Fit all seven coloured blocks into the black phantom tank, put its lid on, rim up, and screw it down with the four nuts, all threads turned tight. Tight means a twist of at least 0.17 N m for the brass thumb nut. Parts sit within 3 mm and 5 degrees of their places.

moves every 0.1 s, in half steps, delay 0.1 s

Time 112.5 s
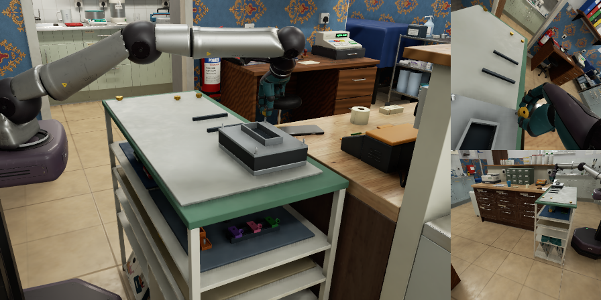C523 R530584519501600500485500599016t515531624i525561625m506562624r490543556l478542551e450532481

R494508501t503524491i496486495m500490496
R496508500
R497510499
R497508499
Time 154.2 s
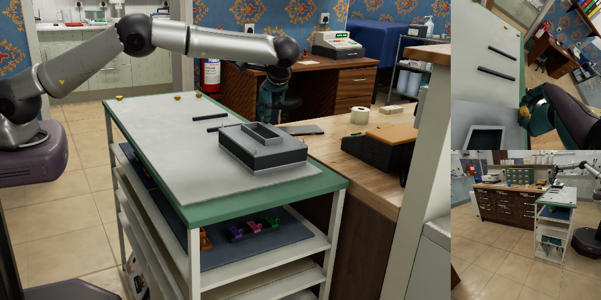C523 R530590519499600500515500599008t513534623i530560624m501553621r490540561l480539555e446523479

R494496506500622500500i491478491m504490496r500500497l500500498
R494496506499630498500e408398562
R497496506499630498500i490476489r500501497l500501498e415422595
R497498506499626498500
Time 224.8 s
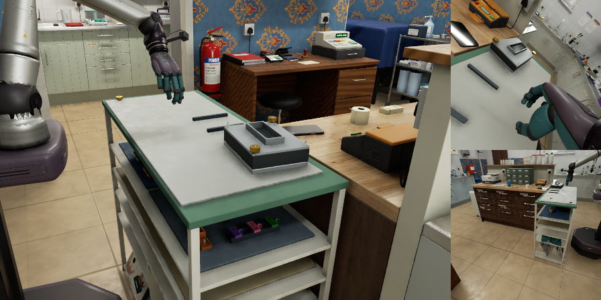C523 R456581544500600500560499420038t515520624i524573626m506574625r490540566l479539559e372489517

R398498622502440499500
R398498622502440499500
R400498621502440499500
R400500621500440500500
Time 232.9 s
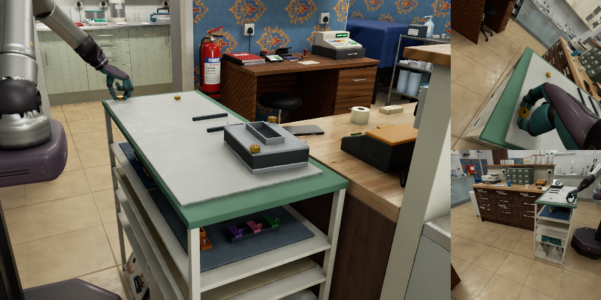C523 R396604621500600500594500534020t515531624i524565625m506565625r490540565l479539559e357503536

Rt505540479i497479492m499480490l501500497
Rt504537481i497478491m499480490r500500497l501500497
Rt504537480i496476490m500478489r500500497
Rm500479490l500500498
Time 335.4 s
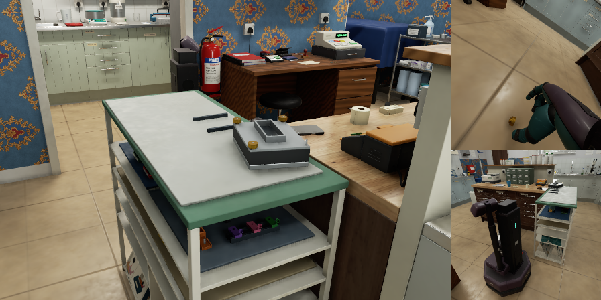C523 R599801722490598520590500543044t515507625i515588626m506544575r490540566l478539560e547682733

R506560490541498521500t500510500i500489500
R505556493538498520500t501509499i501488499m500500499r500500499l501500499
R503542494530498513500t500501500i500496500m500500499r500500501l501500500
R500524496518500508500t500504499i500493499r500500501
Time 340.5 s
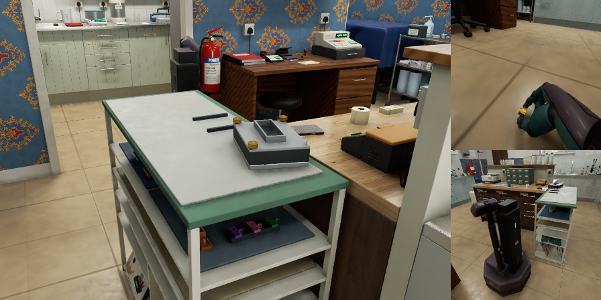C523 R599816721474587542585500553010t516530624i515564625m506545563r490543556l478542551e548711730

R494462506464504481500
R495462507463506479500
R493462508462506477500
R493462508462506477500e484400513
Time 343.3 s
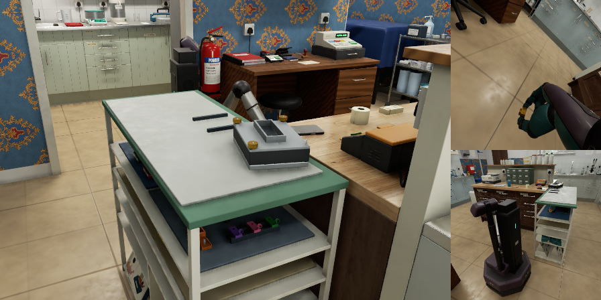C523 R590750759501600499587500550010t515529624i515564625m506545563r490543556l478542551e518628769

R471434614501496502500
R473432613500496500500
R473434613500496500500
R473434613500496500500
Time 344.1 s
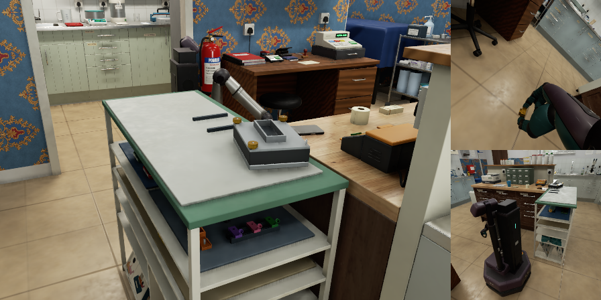C523 R581727799500600499584500554010t515529624i515564625m506545563r490543556l478542551e490619786

R473432613
R473432613500496500500
R473434613
R472434611500496500500
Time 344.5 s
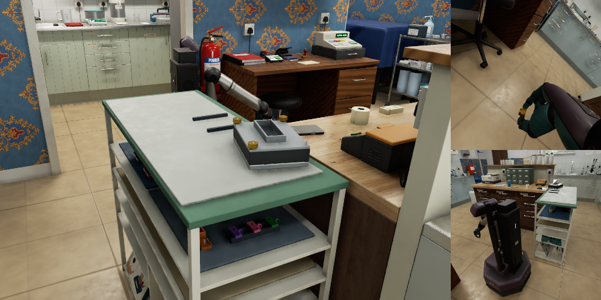C523 R576715819500600499583500556010t515529624i515564625m506545563r490543556l478542551e480618786

R475440600
R480448584
R486468553
R493484524503500501500
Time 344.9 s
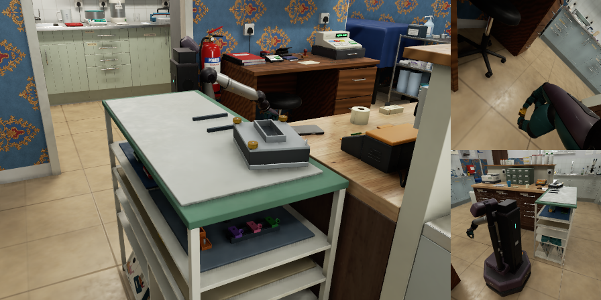C523 R572705836500600499582500557010t515529624i515564625m506545563r490543556l478542551e477619786

hold
hold
hold
hold
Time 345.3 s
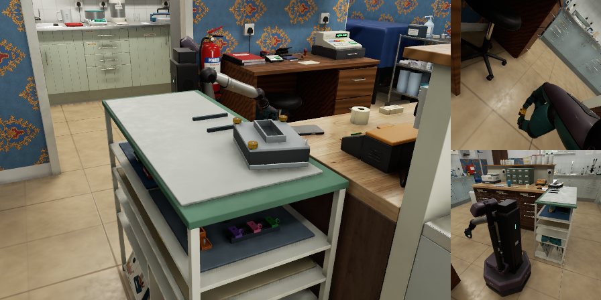C523 R572704838500600500582500557010t515529624i515564625m506545563r490543556l478542551e476619786

hold
hold
R499502498
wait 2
R500498500
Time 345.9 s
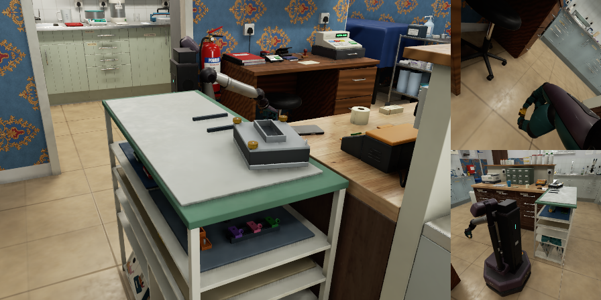C523 R572704837500600500582500557010t515529624i515564625m506545563r490543556l478542551e476619786

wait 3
R499492498e500494500
R499486498e500486500
R500476500e500478500
R500470500e500470500
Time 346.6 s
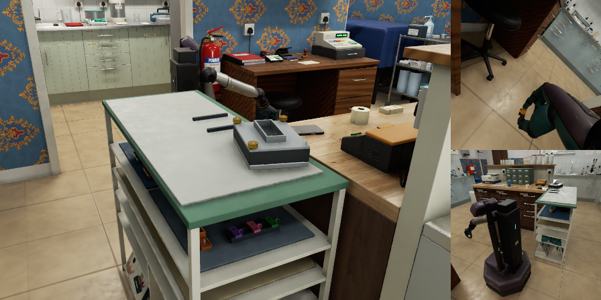C523 R572703837500600500582500557010t515529624i515564625m506545563r490543556l478542551e476617786

R500462500e500462500
R499456498e500454500
R499448498e500450500
R499442498e497448499
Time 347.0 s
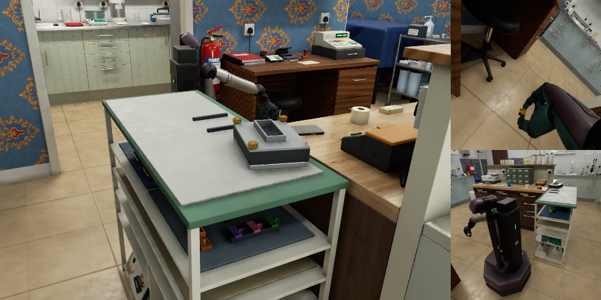C523 R572696838500600500582500557010t515529624i515564625m506545563r490543556l478542551e476609786

R500434500e495448498
R500438500e497448499
R499442498e498448501
R499448498e500448500
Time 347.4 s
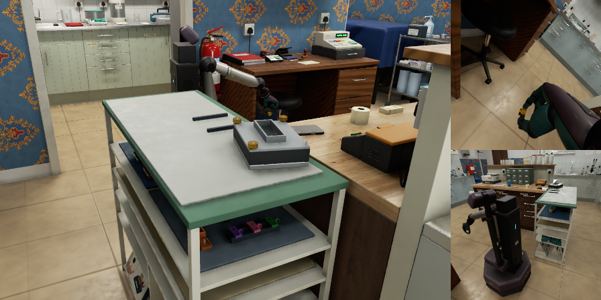C523 R572685838500600500582500557010t515529624i515564625m506545563r490543556l478542551e476600786

R499448498e500448500
R500448500e502448499
R499448498e500448500
R499446498e500448500
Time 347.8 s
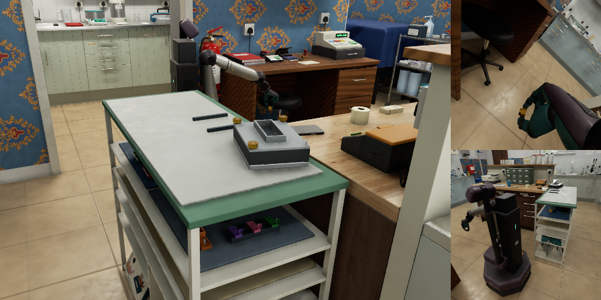C523 R572676838500600500582500557010t515529624i515564625m506545563r490543556l478542551e476591786

R501448497e500448500
R500446500e500448500
R500448500e501448502
R499446498e500448500
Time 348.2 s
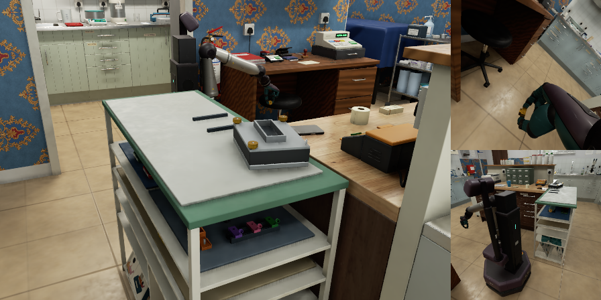C523 R572667838500600500582500557010t515529624i515564625m506545563r490543556l478542551e476582786

R499448498e500448500
R499448498e500448500
R500446500e500448500
R500446500e500448500
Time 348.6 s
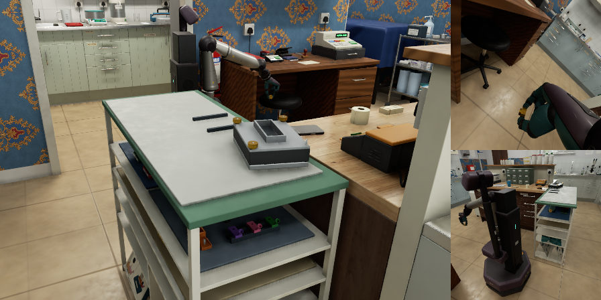C523 R572658837500600500582500557010t515529624i515564625m506545563r490543556l478542551e476573786

R499448498e500448500
R499446498e500448500
R499448498e500448500
R500448500e500448500
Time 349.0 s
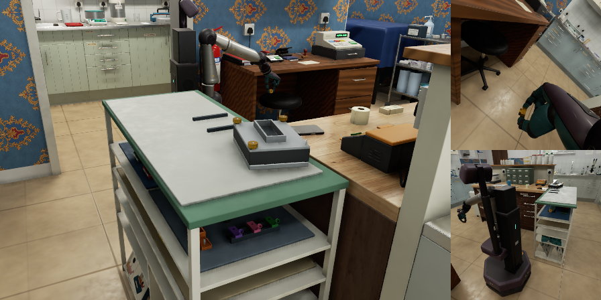C523 R572647838500600500582500557010t515529624i515564625m506545563r490543556l478542551e476563786

R499448498e500448500
R499448498e500448500
R499446498e500448500
R500446500e500448500
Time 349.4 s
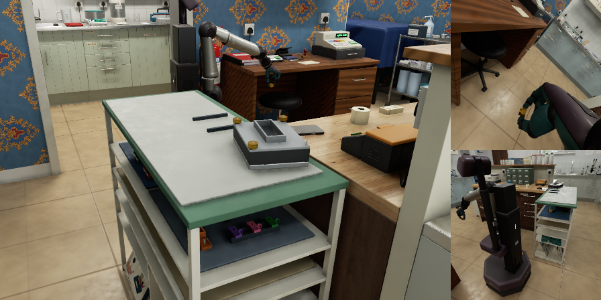C523 R572639837500600500582500557010t515529624i515564625m506545563r490543556l478542551e476554786

R500448500e500448500
R499448498e500448500
R499446498t501506499i501493498e500448500
R499446498e500448500
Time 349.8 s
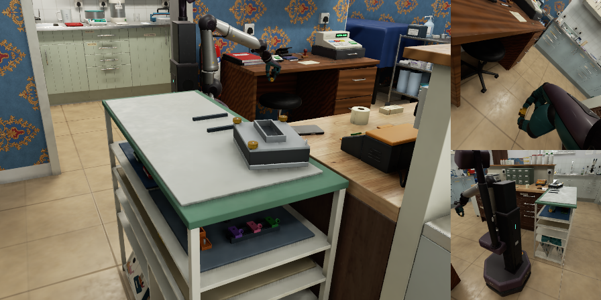C523 R572630838500600500582500557010t515529624i515564625m506545563r490543556l478542551e476545786

R499446498e500448500
R499448498e500448500
R499448498e500448500
R499448498e500448500
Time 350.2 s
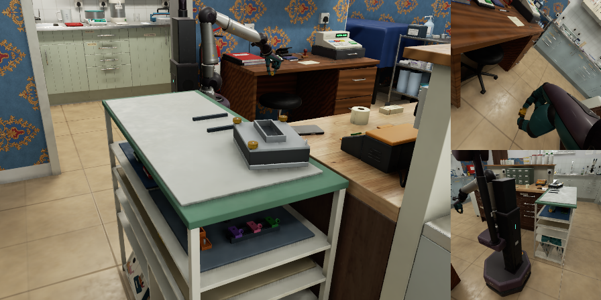C523 R572621838500600500582500557011t515529624i515564625m506545563r490543556l478542551e476536786

R499446498e500448500
R501448497e502448499
R500450500e503448501
R500454500e503448501
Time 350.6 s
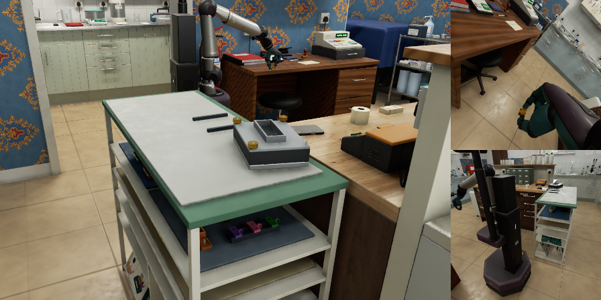C523 R572612838500600500582500557011t515529624i515564625m506545563r490543556l478542551e476527786

R499460498e505450502
R499468498e504460500
R499476498e503472501
hold
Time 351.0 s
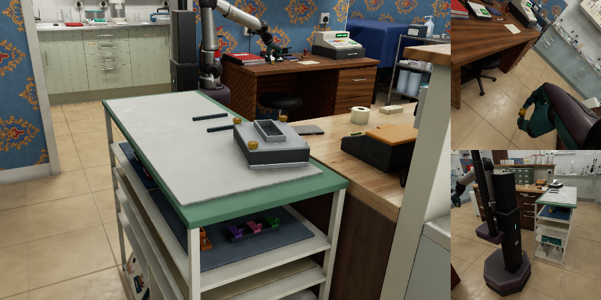C523 R572606838500600500582500557011t515529624i515564625m506545563r490543556l478542551e477519786

R501492497
hold
hold
R499494498
R499486498e500488500
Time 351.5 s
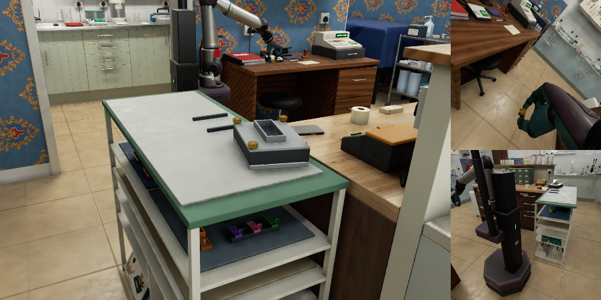C523 R572604838500600500582500557011t515529624i515564625m506545563r490543556l478542551e477519786

R499474498e500476500
R499460498e500460500
R499446498e497452499
R499434498e495448498
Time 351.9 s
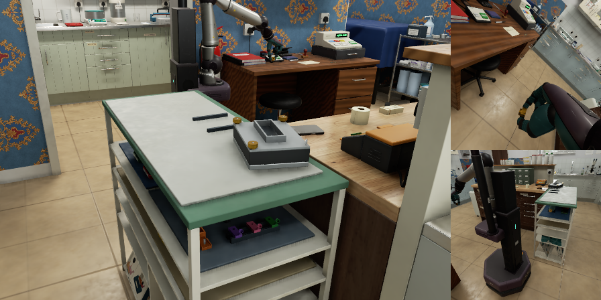C523 R572598838500600500582500557011t515529624i515564625m506545563r490543556l478542551e476513786

R499436498e497448499
R499444498e498448501
R499448498e500448500
R499448498e500448500
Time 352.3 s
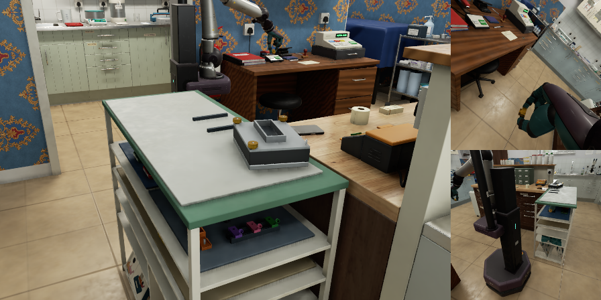C523 R572588838500600500582500557011t515529624i515564625m506545563r490543556l478542551e476504786

R499448498e500448500
R499446498e500448500
R499448498e500448500
R499448498e500448500
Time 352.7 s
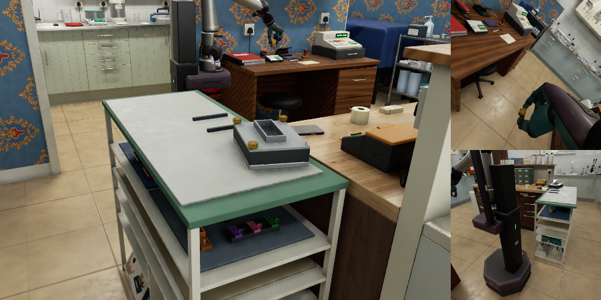C523 R572579838500600500582500557011t515529624i515564625m506545563r490543556l478542551e476495786

R499448498e500448500
R499448498e500448500
R499450498e503448501
R499460498e505448502
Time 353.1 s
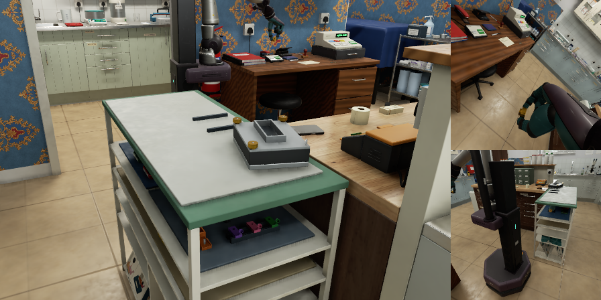C523 R572569838500600500582500557011t515529624i515564625m506545563r490543556l478542551e476486786

R499474498e505464502
hold
hold
hold
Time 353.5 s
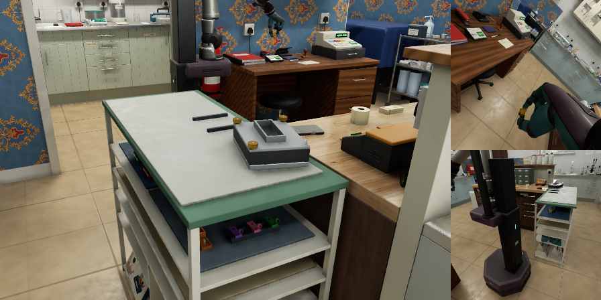C523 R572567838500600500582500557011t515529624i515564625m506545563r490543556l478542551e477481786

hold
B497500500
B492499500
B486499500
B480499500
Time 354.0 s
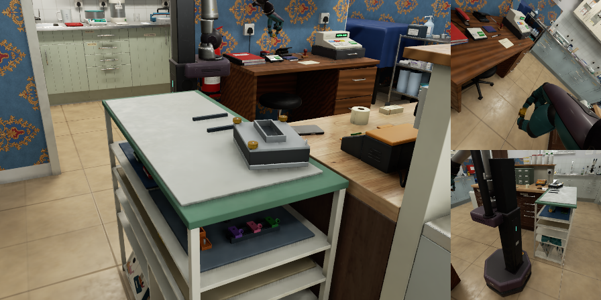C523 R569567836500600500582500557011t515529624i515564625m506545563r490543556l478542551e473481784

B474498500
B468497500
B464497500
B459497500
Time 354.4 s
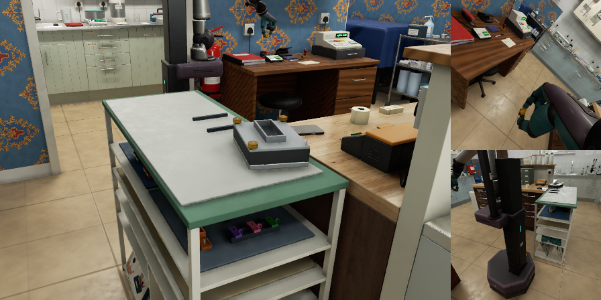C523 R557567831500600500582500557011t515529624i515564625m506545563r490543556l478542551e461481779

B454497500
B450497501
B446496501
B442495500
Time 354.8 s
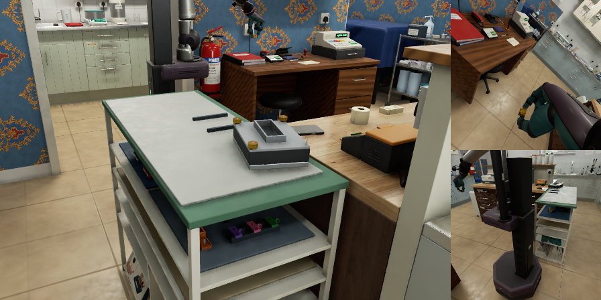C523 R536567822500600500582500557011t515529624i515564625m506545563r490543556l478542551e441481770

B438495500
B435495500
B433495500
B432495500
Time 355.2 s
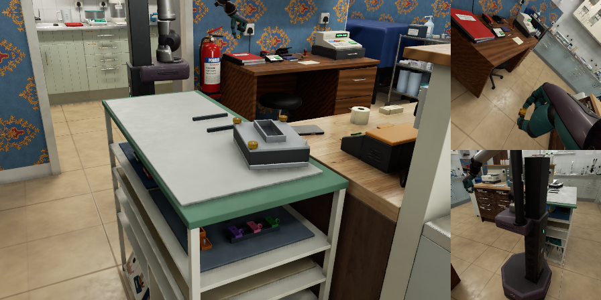C523 R511567810500600500582500557011t515529624i515564625m506545563r490543556l478542551e415481758

B430495501
B428495501
B427495500
B427495500
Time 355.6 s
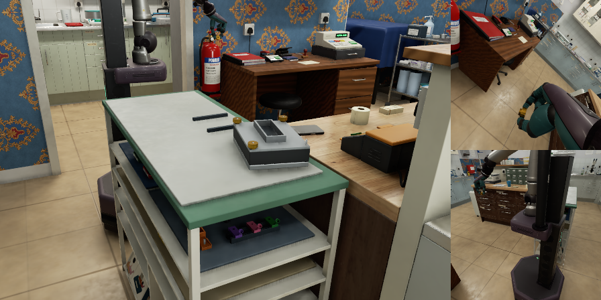C523 R482567798500600500582500557011t515529624i515564625m506545563r490543556l478542551e387481745

B428495500
Rt500508498 B429495500
B430494500
B431494501
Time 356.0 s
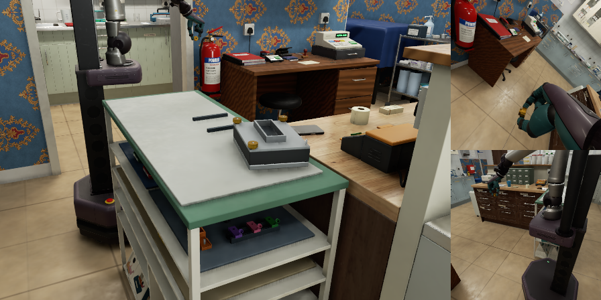C523 R453567785500600500582500557011t515529624i515564625m506545563r490543556l478542551e358481732

B433495501
B436496500
B439496500
B442496500
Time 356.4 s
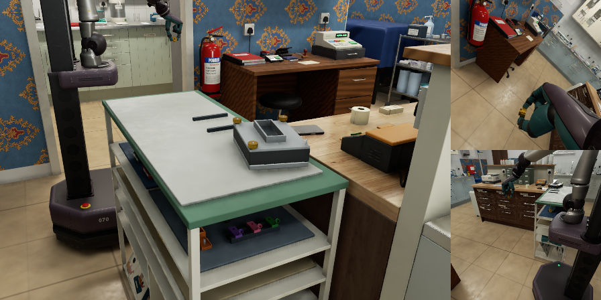C523 R426567773500600500582500557011t515529624i515564625m506545563r490543556l478542551e331481721

B446496500
B450496500
B454496500
B459497500
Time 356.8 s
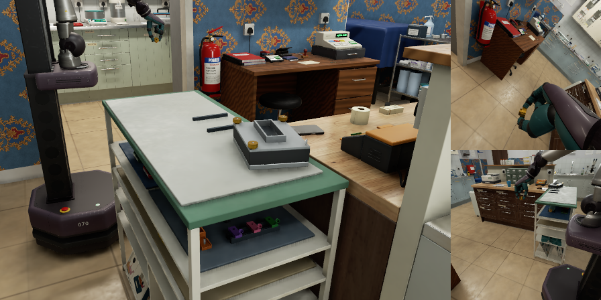C523 R406567763500600500582500557011t515529624i515564625m506545563r490543556l478542551e311481711

B464498500
B469498500
B475498500
B481498501
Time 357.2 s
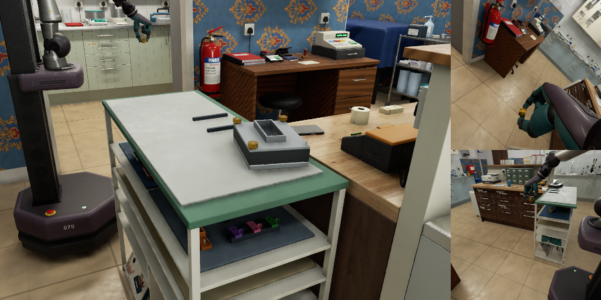C523 R393567758500600500582500557011t515529624i515564625m506545563r490543556l478542551e298481705

B486499500
B492499500
B497499500
B497494500
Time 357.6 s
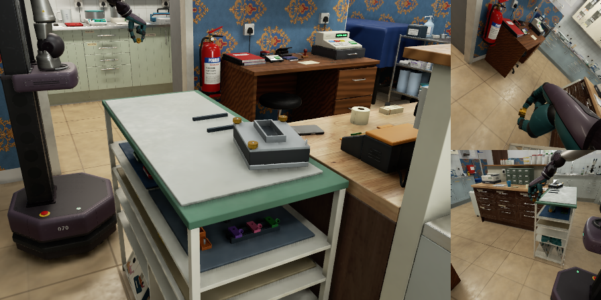C523 R389567756500600500582500557011t515529624i515564625m506545563r490543556l478542551e294481704

B494485500
B489475500
B485467500
B481459500
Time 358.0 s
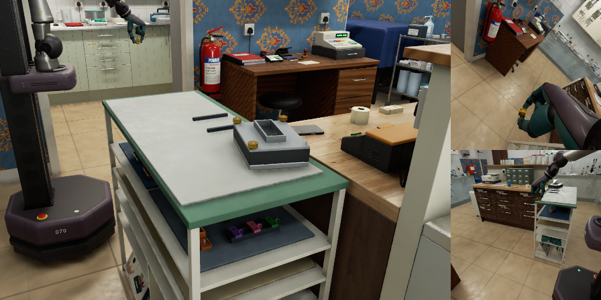C523 R389567745500600500582500557011t515529624i515564625m506545563r490543556l478542551e294481693

Rt502508499 B479453500
B476448500
B474443500
B473440501
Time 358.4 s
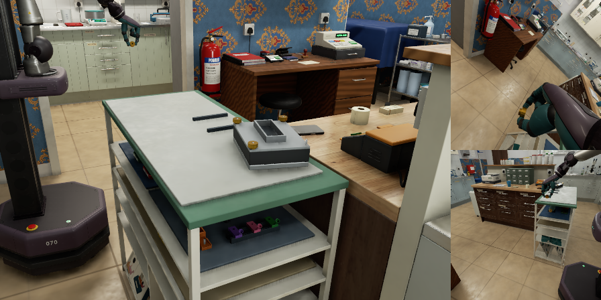C523 R387567721500600500582500557010t516529624i515564625m506545563r490543556l478542551e292481668

B473439501
B473440500
B474441500
B475444500
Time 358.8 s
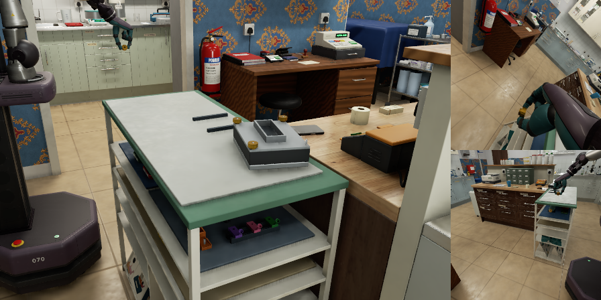C523 R385567691500600500582500558010t516529625i515564625m506545563r490543556l478542551e290481639

B476448500
B479454500
B482461500
Rt499507498 B486469500
